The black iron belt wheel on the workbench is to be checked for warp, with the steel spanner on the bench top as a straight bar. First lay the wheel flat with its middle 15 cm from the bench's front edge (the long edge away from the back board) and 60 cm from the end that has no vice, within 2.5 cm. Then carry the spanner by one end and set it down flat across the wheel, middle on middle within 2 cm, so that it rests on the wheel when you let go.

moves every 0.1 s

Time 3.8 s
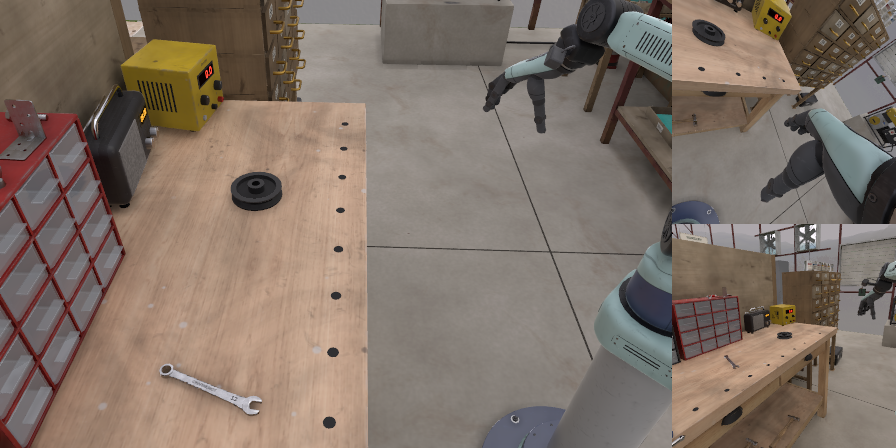C540 R582625483500600500432500573096t515488623i521606624m504606625r487607622l472604602e633572374

hold
Rm500498500
Ri498500500m500481499r500489501l500498501
Ri496500500m500456485r500458494l502476507
Ri495500500m502445462r502437467l506446496
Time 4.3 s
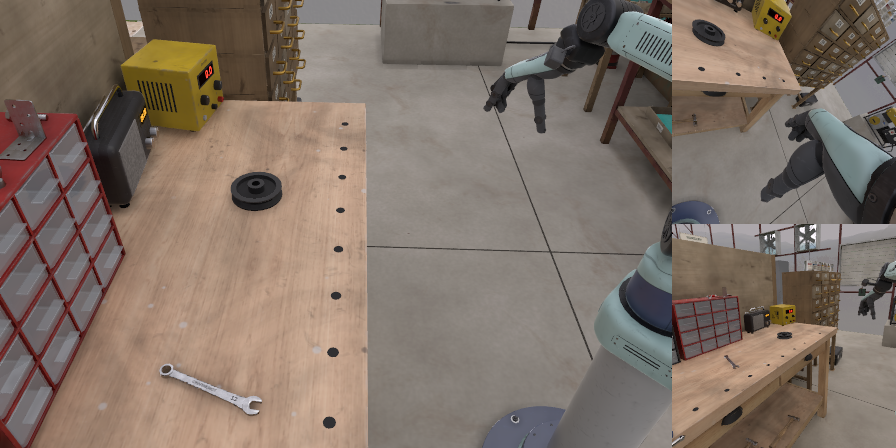C540 R582625483500600500432500573086t515488623i518605624m504572617r487576620l473589608e633572374

Rm502460456r503450448l507439468
Ri498500500l505462455
Rl501489465
Rm500499494l500500486
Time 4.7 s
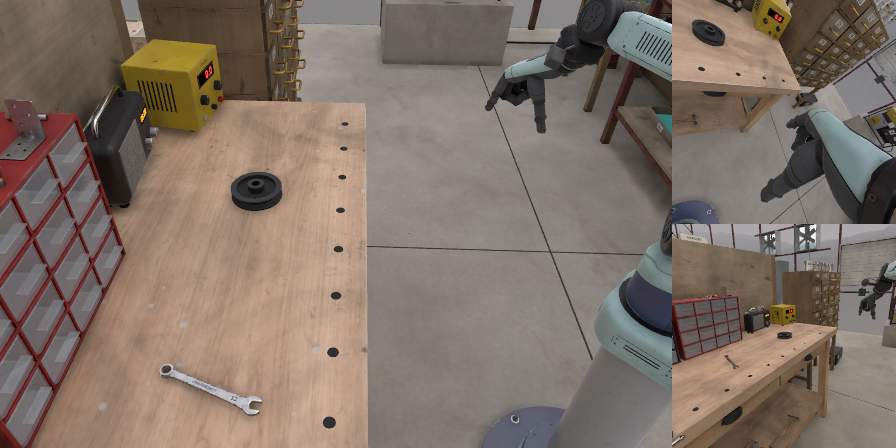C540 R582625483500600500432500573071t515488623i516605624m506544579r490540571l479538566e633572374

Rt500501500i500499500m500500495r500501495l500501494
R497501500t500512501i500489501
R492502500t500514501i500488501
R482503500500499501500t500513499i500485495r500500499
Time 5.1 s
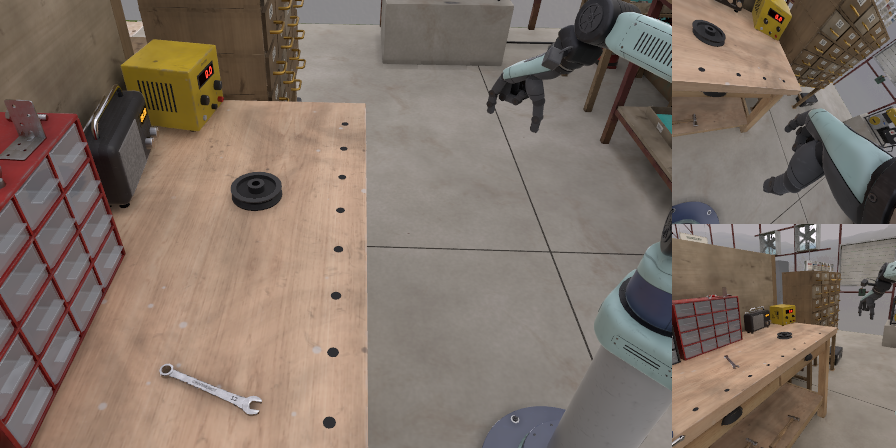C540 R581626483500600500432500573054t515500624i516594625m506544574r490541566l478539560e633572374

R470505499499498501500t500511493i500486488
R456508499499497501500t500513485i500488484e490493516
R443511499498497501500t501512491i500495498l500500499e484493521
R434512499498496502500t500513496i501490498m501500498r500500497l501501498e477494524
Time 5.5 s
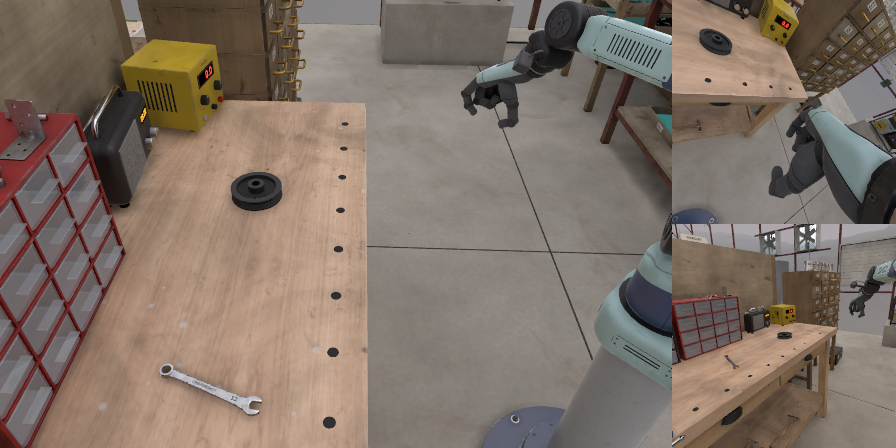C540 R566628482499600499429500571031t516515613i515580614m506544574r490540566l478539559e630570379

R430513499498496502500t500501495i500499496m501500500r499500500l501500500
R428513498498496503500t500505496i501495496m500500499r500500499l500500499
R427514498499496503500t500496495i500504496m500500501r500500501l500500501
R427514498498496503500t500502500i500497499m500500499r500500499l500500499e457512520
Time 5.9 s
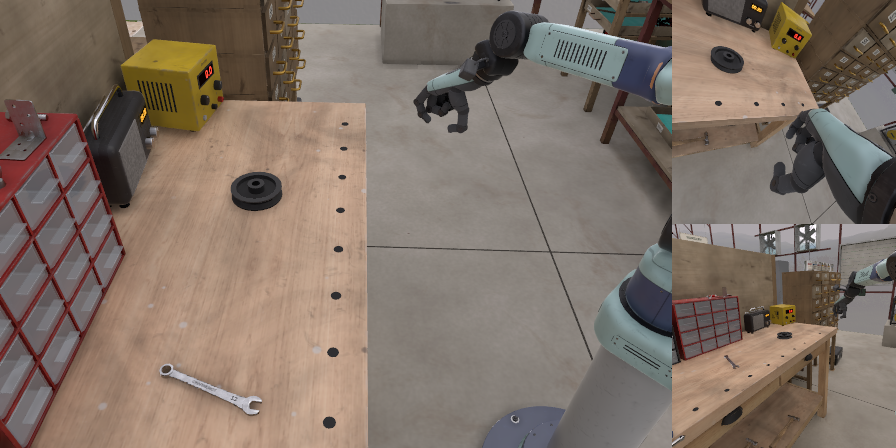C540 R543633482497600497426500567026t516518608i516576609m506544573r490540565l479539559e620569387

R427514498498496502500t500496499i499504499m500500501r500500501l500500501
R427514499498496502500t500497499i500503499
R426515499498496502500
R426515499498496503500i500501499
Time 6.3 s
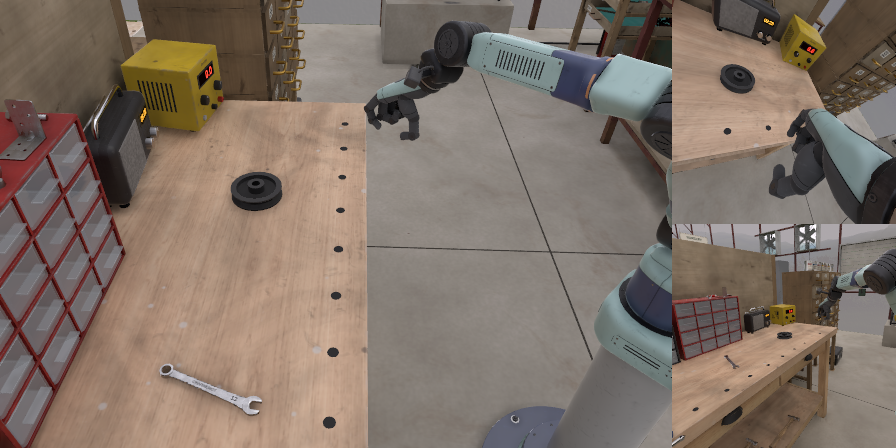C540 R519637482496600494423501564030t516516607i516578608m506544574r490540566l478539560e605576393

R427515499498495502500
R427514499498495502500
R427514499498496502500
R427515499498496502500
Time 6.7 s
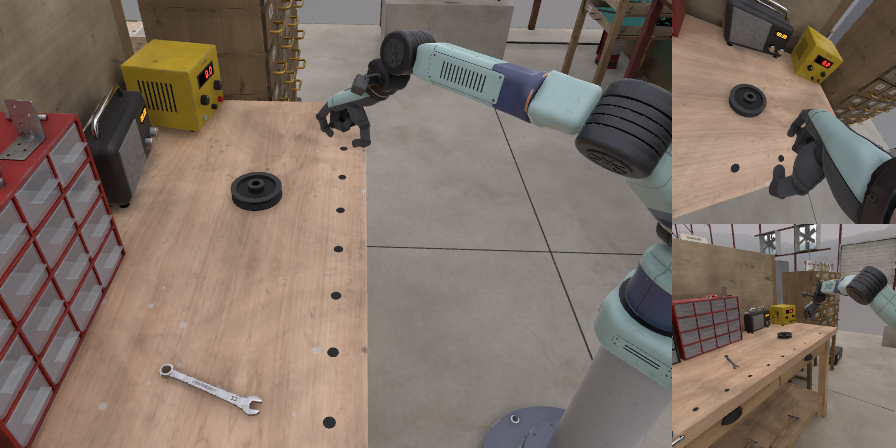C540 R496641481495599491420501560031t516515607i516578607m506544574r490540566l478539560e590585401

R427515499498496502500
R427516499498496502500
R428516499498496503500
R432519500498496502500
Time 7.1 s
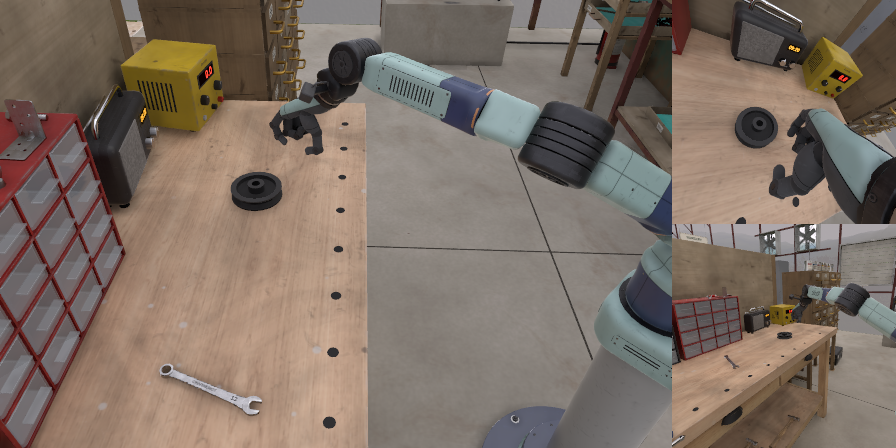C540 R472646481493599489417501556031t516515607i516578607m506544574r490540566l478539560e577599413

R437522501499497502500
R448524501499497501500
R460525501
R475520502
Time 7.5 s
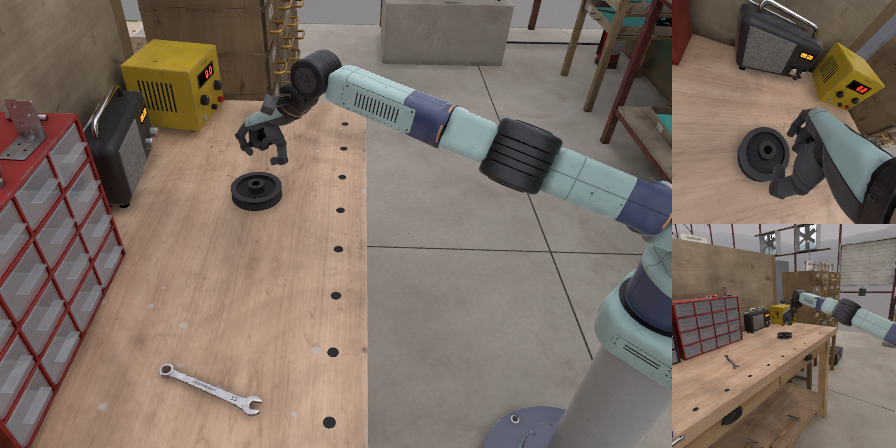C540 R456653482493599488416501554031t516515607i516578607m506544574r490540566l478539560e568614429

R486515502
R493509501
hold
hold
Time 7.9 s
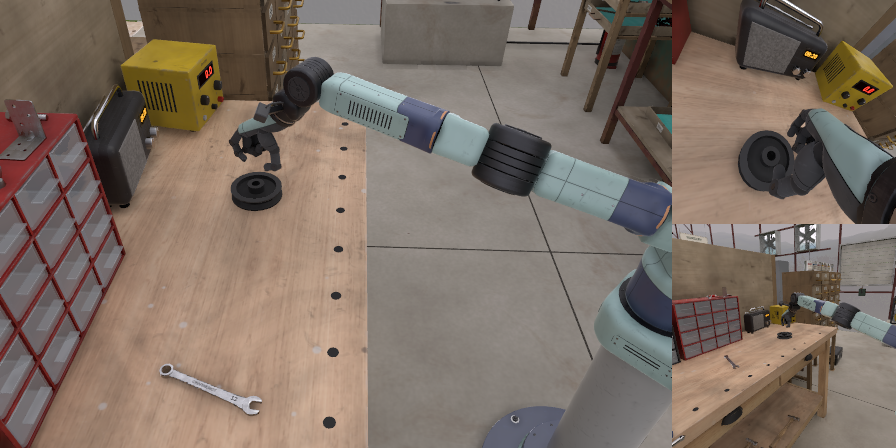C540 R453656482492599488416500554031t516515607i516578607m506544574r490540566l478539560e567619434

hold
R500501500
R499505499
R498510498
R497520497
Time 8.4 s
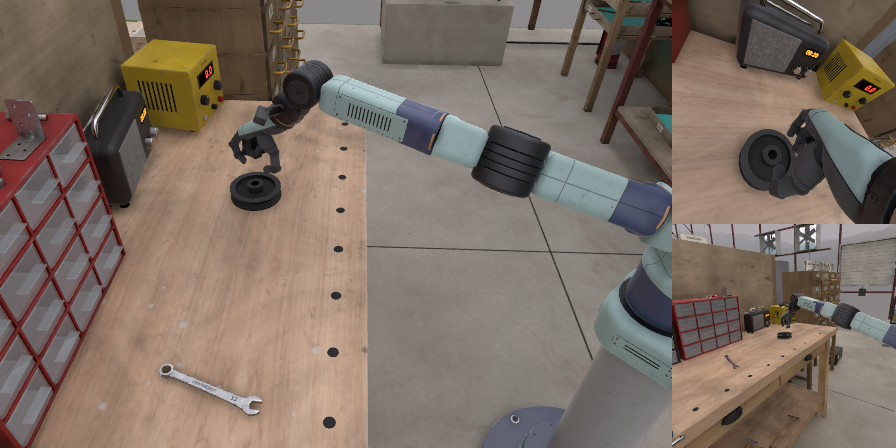C540 R453658482492599488416500554031t516515607i516578607m506544574r490540566l478539560e567620434

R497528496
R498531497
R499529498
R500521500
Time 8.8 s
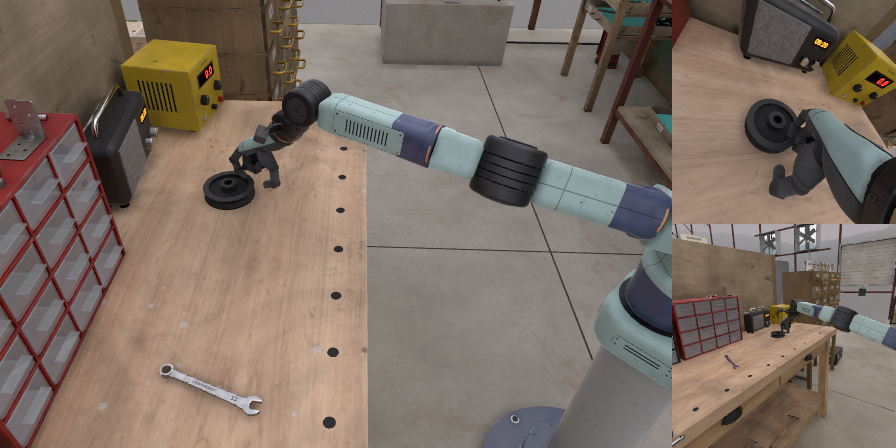C540 R452667481492599488416500554031t516515607i516578607m506544574r490540566l478539560e566622431

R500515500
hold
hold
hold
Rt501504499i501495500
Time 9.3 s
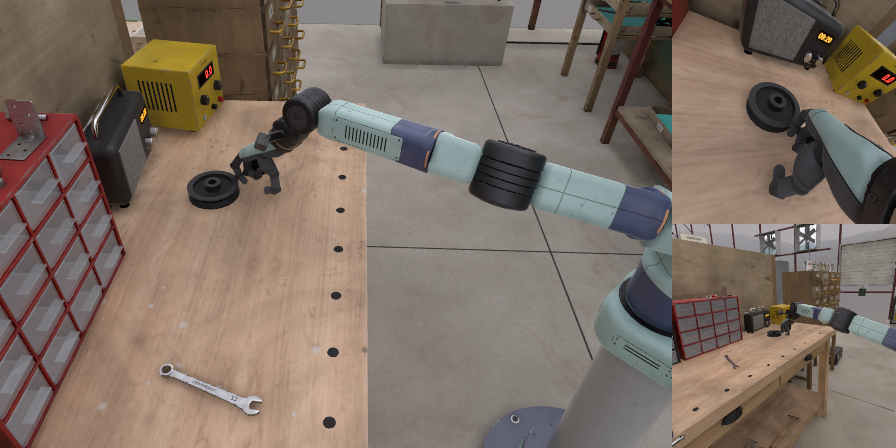C540 R452670481492599488416500554030t516515607i516578607m506544574r490540566l478539560e565623430

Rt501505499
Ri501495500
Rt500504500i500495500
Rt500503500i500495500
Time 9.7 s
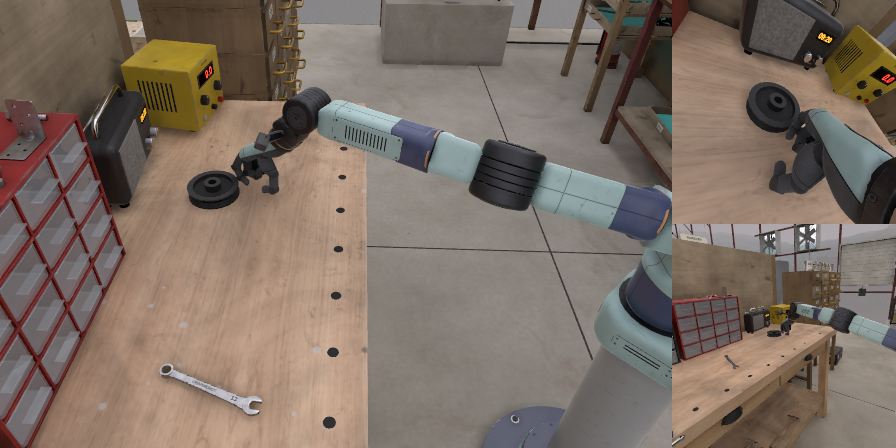C540 R452670481492599488416500554021t516521606i517571607m506544574r490540566l478539560e565623430

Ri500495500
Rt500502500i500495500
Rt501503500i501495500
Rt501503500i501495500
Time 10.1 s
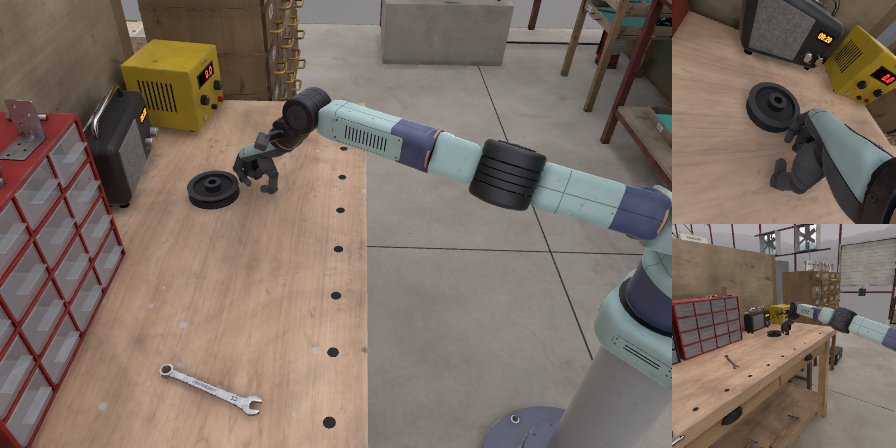C540 R452670481492599488416500554015t517524606i518565608m506544574r490540566l478539560e565623430

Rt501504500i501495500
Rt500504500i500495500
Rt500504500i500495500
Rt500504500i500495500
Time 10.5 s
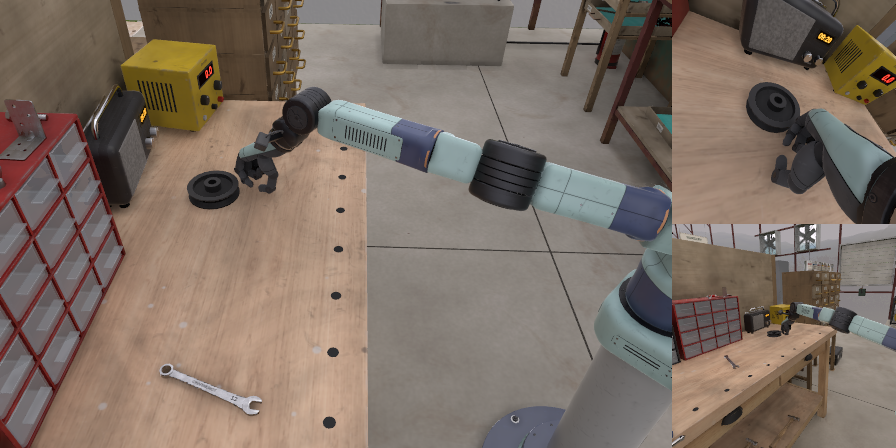C540 R452670481492599488416500554007t517529606i518559608m506544574r490540566l478539560e565623430

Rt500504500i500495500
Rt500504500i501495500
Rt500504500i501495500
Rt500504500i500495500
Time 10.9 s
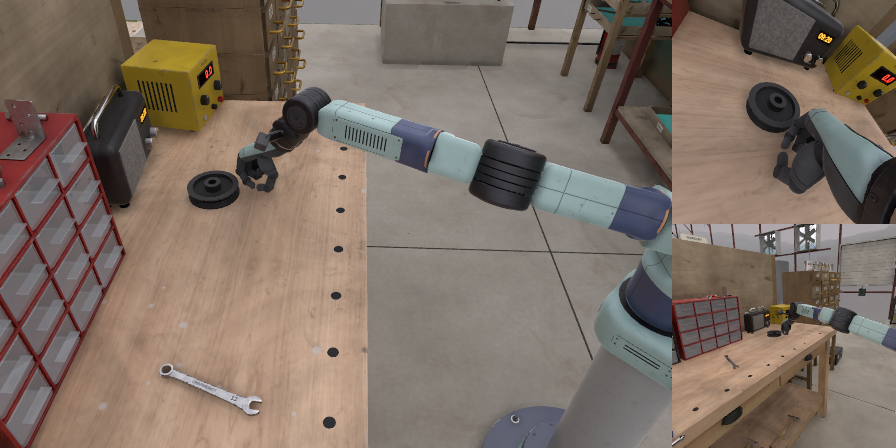C540 R452670481492599488416500554000t517534607i519554608m506544574r490540566l478539560e565623430

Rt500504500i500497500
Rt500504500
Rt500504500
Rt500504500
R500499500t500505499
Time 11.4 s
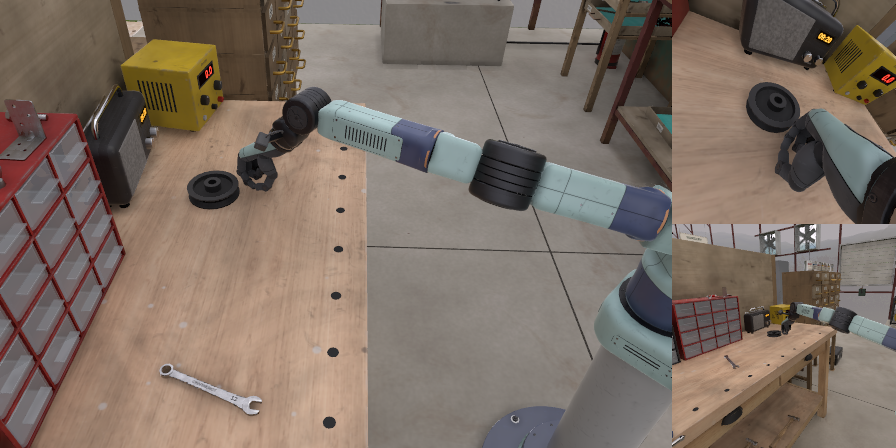C540 R452670481492599488416500554000t517539607i519552608m506544574r490540566l478539560e565623430

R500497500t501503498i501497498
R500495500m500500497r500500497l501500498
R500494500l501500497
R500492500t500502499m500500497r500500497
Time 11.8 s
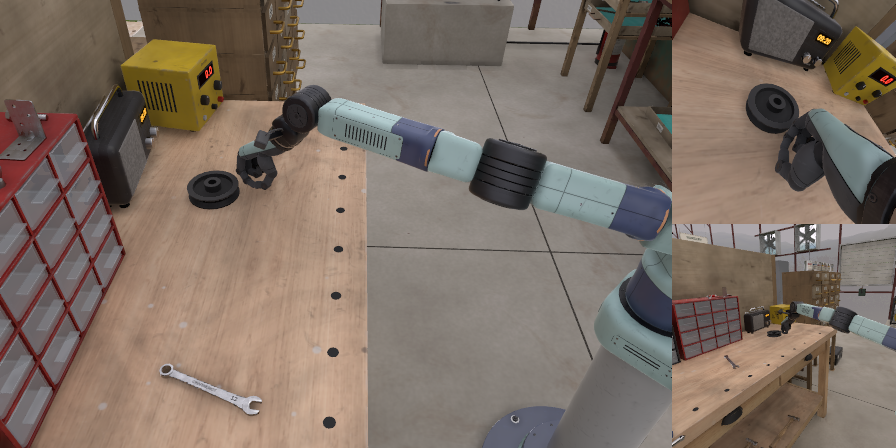C540 R452669481492599488416500554000t518540606i520551608m506544572r490540564l479539558e565623430

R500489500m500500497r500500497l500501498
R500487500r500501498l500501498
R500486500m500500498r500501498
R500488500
